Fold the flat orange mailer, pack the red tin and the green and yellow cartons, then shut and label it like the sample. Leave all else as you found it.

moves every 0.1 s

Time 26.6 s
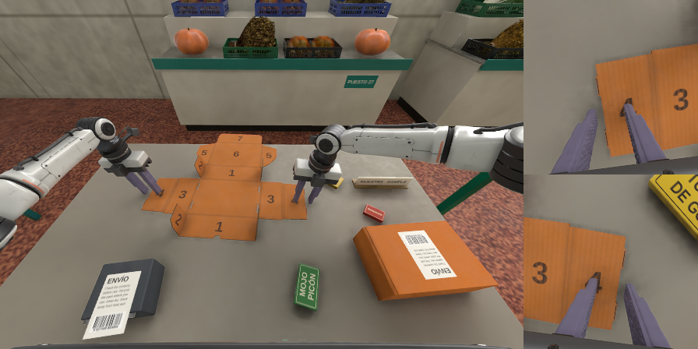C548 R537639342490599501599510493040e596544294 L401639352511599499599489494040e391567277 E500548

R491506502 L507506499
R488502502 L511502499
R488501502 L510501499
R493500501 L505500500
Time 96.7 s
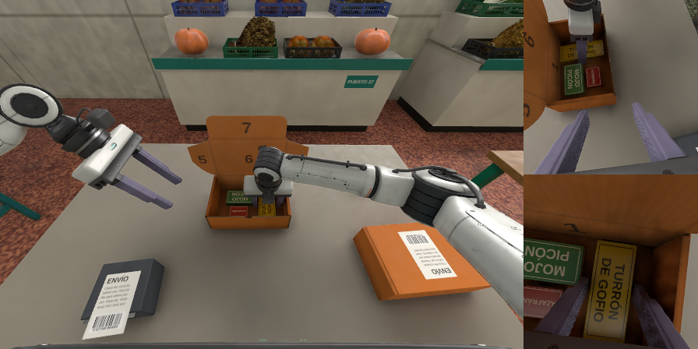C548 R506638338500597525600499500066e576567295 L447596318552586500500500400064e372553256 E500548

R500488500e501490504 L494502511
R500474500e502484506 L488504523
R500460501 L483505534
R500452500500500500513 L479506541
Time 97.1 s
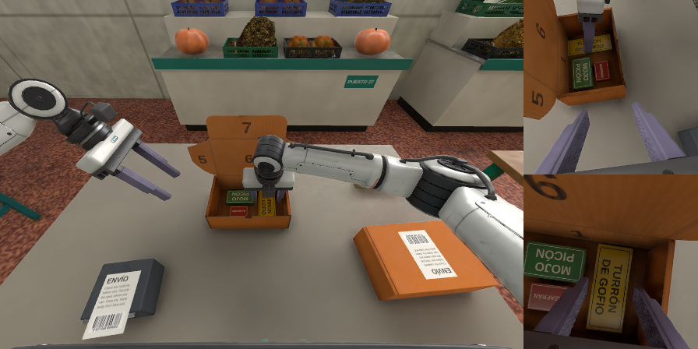C548 R506628338500597525600500500066e577561297 L442597327552586500500500400064e375555261 E500548

R504453499500498500500 L478506545500500501500
R508460499500496500500 L479506547
R508476500500490500500 L485504549501499501500
R505490500500485500500 L491502550
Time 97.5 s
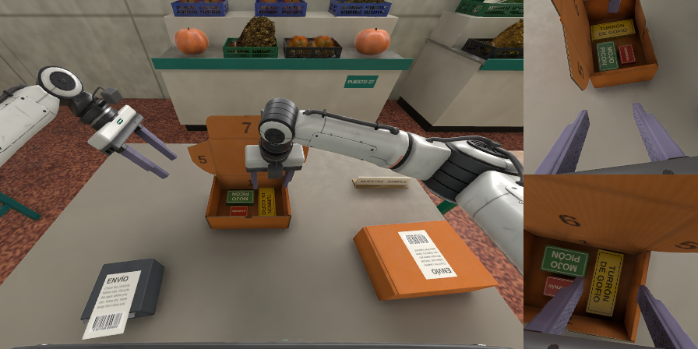C548 R508611337498597525600500509079e581554298 L434599348552586500500500400064e385556276 E500548

R503497500500483500500 L495501548502498501500
R503498499500484500500 L498500546
R504499499500484501500 L510500538502499501500
R505499500500483501500 L529499527502499501500
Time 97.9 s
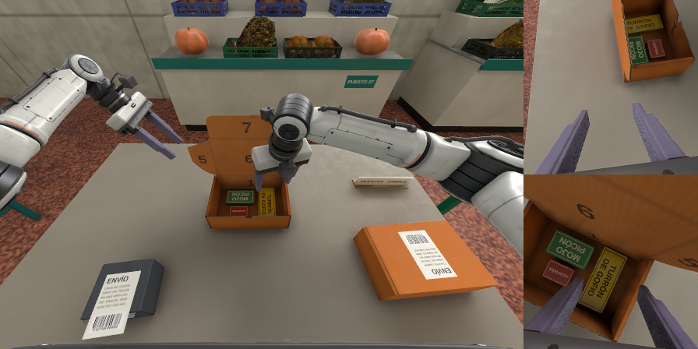C548 R510610337491597524594500533079e587554297 L435599367552585501501501400064e402550291 E500548

R505499498500482500500e513496496 L536500516
R505499498501482500500e515496495 L531500507
R506500499501482501500e515498494 L519500501
R507501499500482501500 L508500500
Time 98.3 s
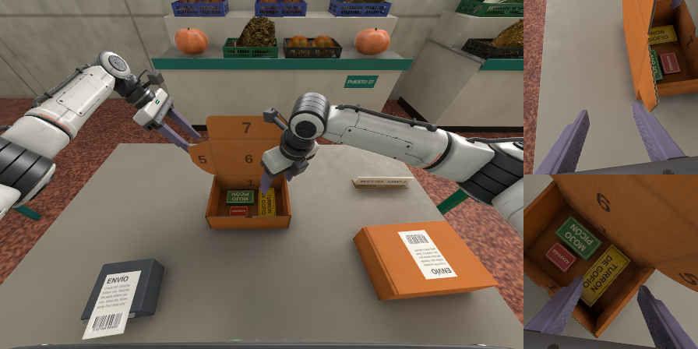C548 R513610337484596522581500558079e593553294 L447599371551586503502502400064e408550294 E500548

R507501498500482501500
R507501498501482500500
R507500498501482500500
R507500498500482501500
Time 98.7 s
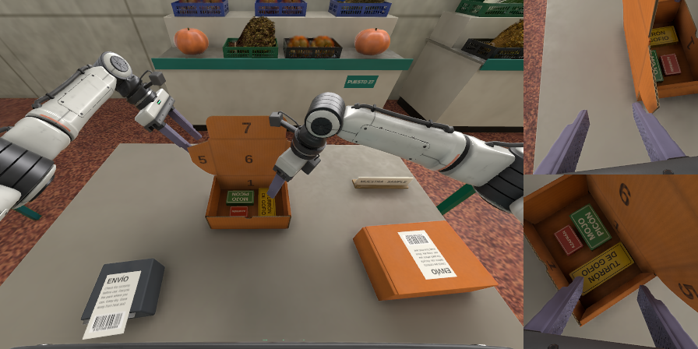C548 R516610336478596517562500578079e598553292 L448599371551586503502502400064e408551294 E500548

R507501498500482501500
R507502498501482500500
R507502498501481500500
R507502498500481501500
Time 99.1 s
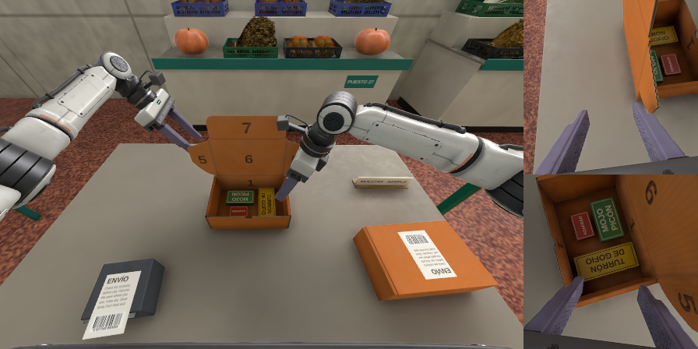C548 R519610335473596511538500593079e601553290 L448599371551586503502502400064e408551294 E500548

R506502498500482501500
R505502498501482500500
R506504498501482500500
R506506498501483501500
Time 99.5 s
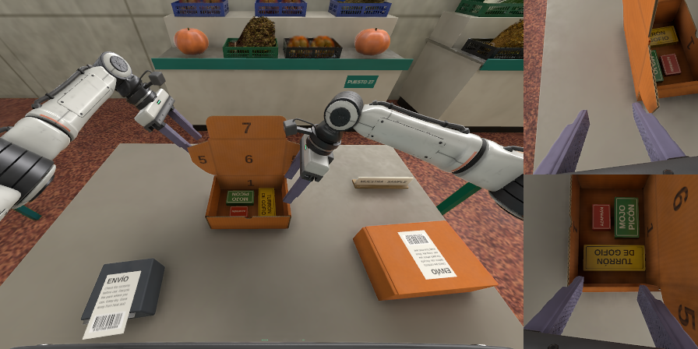C548 R521612334470595503510500599079e603554289 L448599371551586503502502400064e408551294 E500548

R507514499500488500500
R506526499500495500500
R504529499e502510496
R502524500e501506498
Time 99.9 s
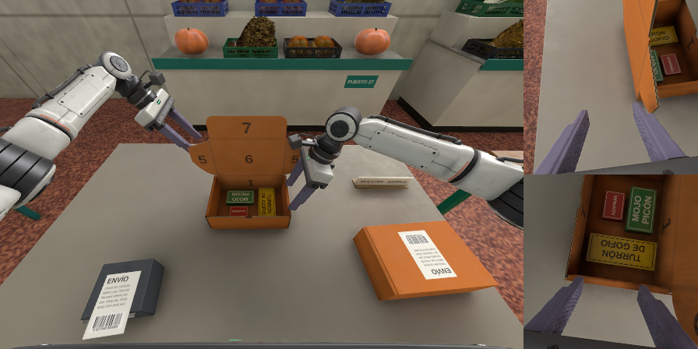C548 R524621333469595500499500600079e604558287 L448599371551586503502502400064e408551294 E500548

R501515501e499503500
Re499505499
R502515500
hold
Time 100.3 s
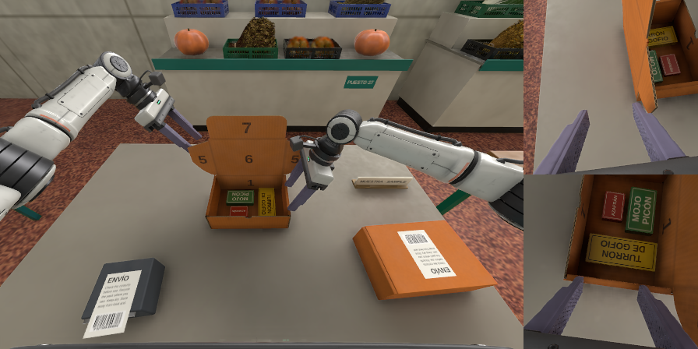C548 R523621334468595500499500600079e604558287 L448599371551586503502503400064e408551295 E500548

hold
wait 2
L500502503
hold
hold
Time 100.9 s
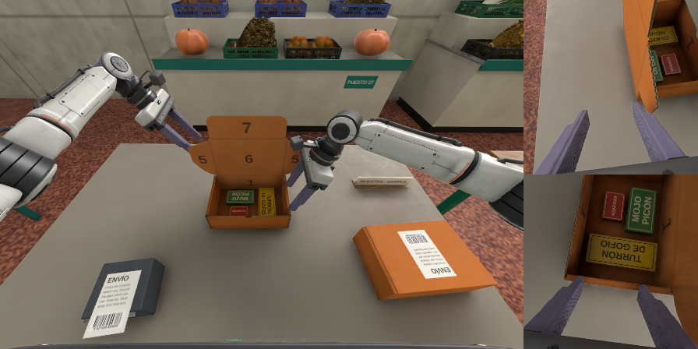C548 R523621334467595500499500600079e604558287 L448599371551586503502503400064e409551295 E500548

hold
L501502496499500500500
L502502489498501500500e487503492
L502502483
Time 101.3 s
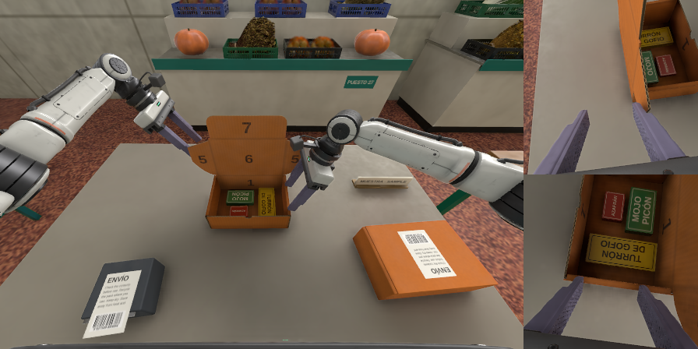C548 R523621334467595500499500600079e604558287 L448600368551586502501501400064e406551294 E500548

L503501480498501499500
L507501476
L514501475498501500500
L522501478
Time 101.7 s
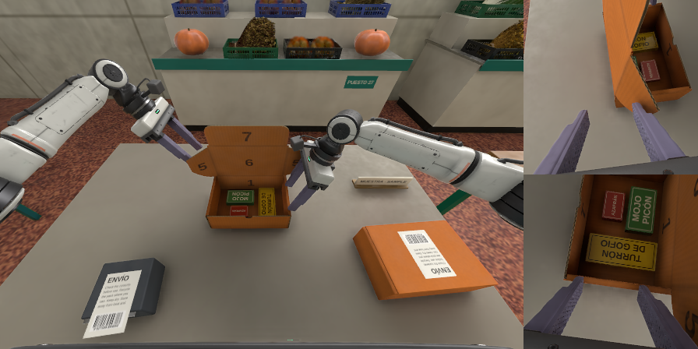C548 R524621334468595500499500600079e604558287 L452600357551586500501500400063e397556287 E500548

L529501484498501498497
L535501491499500492500
L537501496499500487484
L532502500499500487500
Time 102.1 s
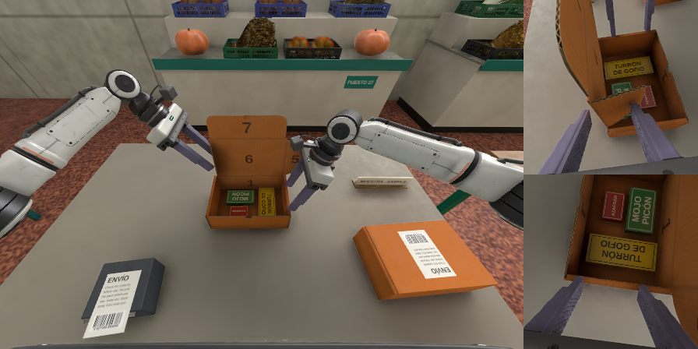C548 R524621334468595500499500600079e604558287 L466600353561579499500499400048e397561286 E500548

L526502504500500489471
L516502507
L508502508500500498479
L503502508
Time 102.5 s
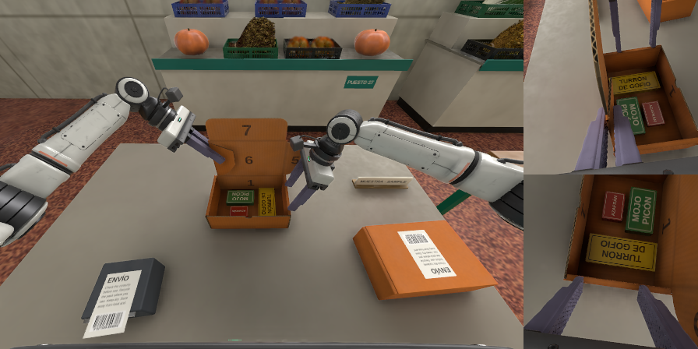C548 R524621334467595500499500600079e604558287 L472600355567574499500499400008e400564287 E500548

L501502505499500500500
L501502504
hold
L501502502500500500497
